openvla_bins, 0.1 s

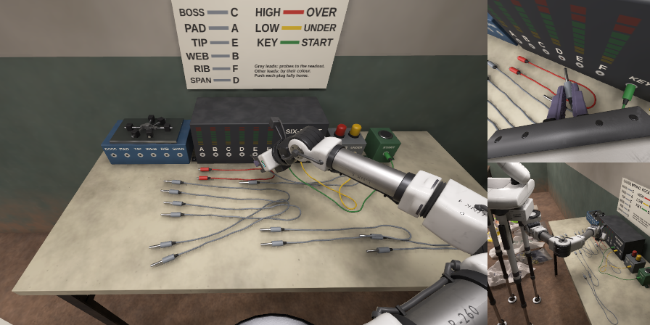R 52 -3 724, -40 17 90, 78 -44 44, 12. Base. Head 20 44. Camera 1371, 0 -72 -69

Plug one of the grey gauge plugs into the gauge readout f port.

131 129 126 128 138 138 0 128 128 128 128 128
